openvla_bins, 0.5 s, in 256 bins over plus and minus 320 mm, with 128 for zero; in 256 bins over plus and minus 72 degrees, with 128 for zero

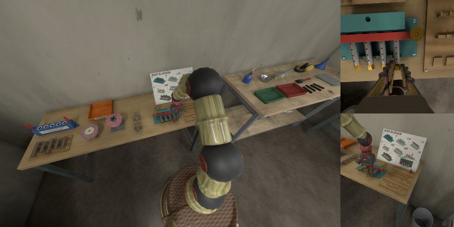R 48 51 991, 0 62 79, 96 -22 17, 19. Camera 841, 0 -62 -78

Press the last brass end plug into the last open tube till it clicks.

127 124 130 128 128 128 0
